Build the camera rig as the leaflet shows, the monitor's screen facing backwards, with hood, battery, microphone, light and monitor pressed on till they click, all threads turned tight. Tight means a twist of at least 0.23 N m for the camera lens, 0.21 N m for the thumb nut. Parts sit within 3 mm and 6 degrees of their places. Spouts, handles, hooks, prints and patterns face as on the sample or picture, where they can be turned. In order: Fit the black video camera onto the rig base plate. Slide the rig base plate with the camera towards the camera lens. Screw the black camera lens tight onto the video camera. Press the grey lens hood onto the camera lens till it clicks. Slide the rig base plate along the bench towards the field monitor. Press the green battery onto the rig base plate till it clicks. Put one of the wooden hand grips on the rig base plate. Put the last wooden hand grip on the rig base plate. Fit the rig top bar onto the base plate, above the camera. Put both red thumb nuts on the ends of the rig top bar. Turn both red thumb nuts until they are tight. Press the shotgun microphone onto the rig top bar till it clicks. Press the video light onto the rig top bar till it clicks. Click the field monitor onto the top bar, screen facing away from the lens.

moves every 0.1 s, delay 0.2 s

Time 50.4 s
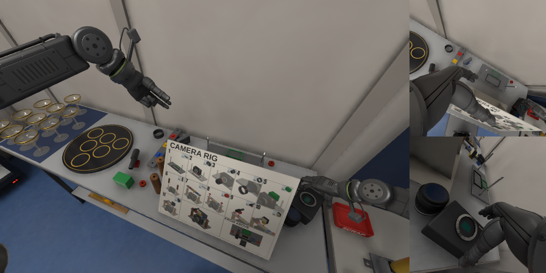C544 R601648324505599509434497575080t512483600i517592603m503596602r489596599l477592583e628562244 L473565354580553472520432430081t513509604i520412605m505412605r492467556l482467550e393541293

R500507500
R500514500501500499500
R500519500
R500518500
R499513500
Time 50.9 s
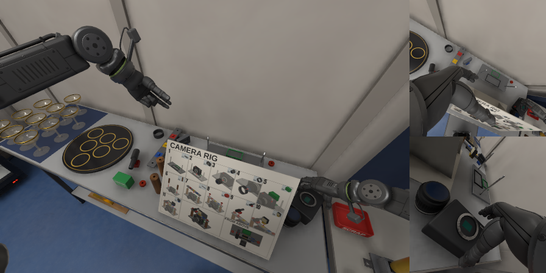C544 R602650324506599509434497575080t512483600i517592603m503596602r489596599l477592583e628564246 L473565355580553472520432430081t513509604i520412605m505412605r492467556l482467550e393541293

R500507499
hold
Rt500504502i501498501m500497502r500497502l500494504
Rt500507503i501497502m500495503r500495503l500493504
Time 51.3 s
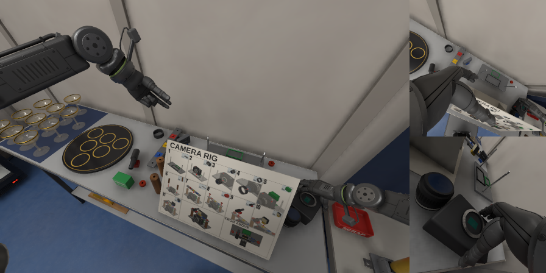C544 R602654324506599510434497575080t512483600i517593603m503596602r489596599l477592583e627565247 L473565354580553472520432430081t513509604i520412605m505412605r492467556l482467550e393541293

Rr500494503
Rt500506502i500498501m500495502r500494502
Ri499500500m500495501r500494501l500501500
Rt500498500m500495501r500495500l500502499
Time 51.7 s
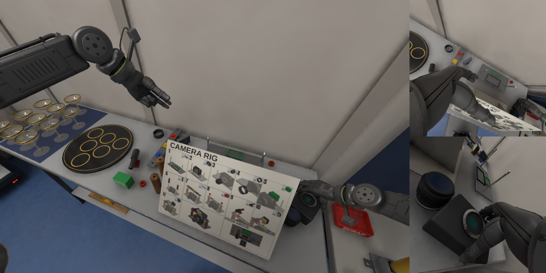C544 R602655324506599510434497575080t512489603i518590604m503591605r490591602l477585587e627565247 L473565354580553472520432430081t513509604i520412605m505412605r492467556l482467550e393541293

Ri500499500m500495500r500496500l500501500
Rm500495500r500496500l500497502
Rm500496500r500501500l500495502
Rt500504502i500499501m500501500r500501500l500497502
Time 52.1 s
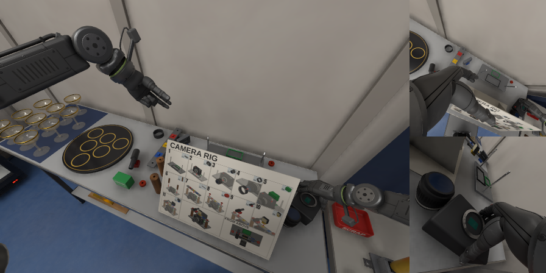C544 R602654324506599510434496575080t512486602i517590604m503585605r490585602l477585587e627565247 L473565355580553472520432430081t513509604i520412605m505412605r492467556l482467550e394541293

Rt500515504i500495501m500499500r500499500
Rt500524505i500491503m500496500
Rt500528504i500487503m500491500r500497501
Rm500490500r500495501
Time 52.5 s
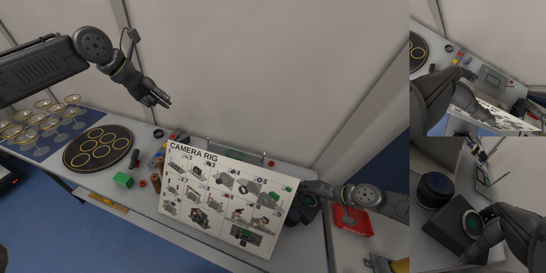C544 R602655324506599510434497575080t513490603i517587605m503585605r489585602l477582589e627565247 L473565355580553472520432430081t513509604i520412605m505412605r492467556l482467550e393541293

Rt500527503i500484503m500487500l500497501
hold
Ri500486503
Ri500487503
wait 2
R500500502500503500500
